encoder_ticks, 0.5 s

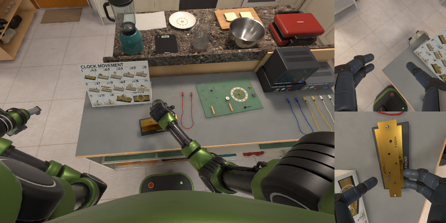R joints -34 4 85 -25 -52 -143, 503 14 127, 7 0 -100, -99 -10 -7, 47, tips 0 -32 129, 12 32 131, -12 32 131. L joints 59 3 132 49 -106 91, 389 536 414, 39 38 -84, 70 -71 0, 67, tips 0 43 145, 12 -41 147, -12 -41 147. Torso joints 817. Base. Camera 96 -2 1002, 44 -3 -90, -7 -100 0
1662,2091,3021,1763,1462,425,47,0,-32,129,12,32,131,-12,32,131,2715,2083,3550,2607,841,3081,67,0,43,145,12,-41,147,-12,-41,147,817,0,0,2048

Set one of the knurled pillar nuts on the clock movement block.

1823,1973,3116,1592,1650,569,48,0,-32,129,12,32,131,-12,32,131,2715,2084,3549,2606,842,3081,66,0,42,145,12,-41,146,-12,-41,146,817,0,0,2048
